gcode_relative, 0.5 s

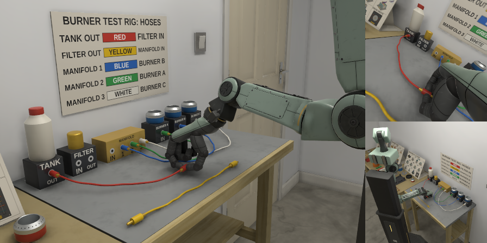R 377 -201 9, 8 14 -99, 90 -44 1, 0, tips 22 41 127, 25 67 129, 8 52 85, -13 49 76. Base. Camera 304 675 383, 8 -96 -25, -100 -8 -2

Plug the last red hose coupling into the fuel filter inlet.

G91 G1 X17.4 Y21.8 Z37.9 A0.0 B-0.3 C22.3 S0.0
M100 (thumb) 0.8 1.4 0.2
M100 (index) 0.1 -1.1 0.1
M100 (middle) 0.0 0.1 -5.9
M100 (ring) 0.0 1.2 -4.1
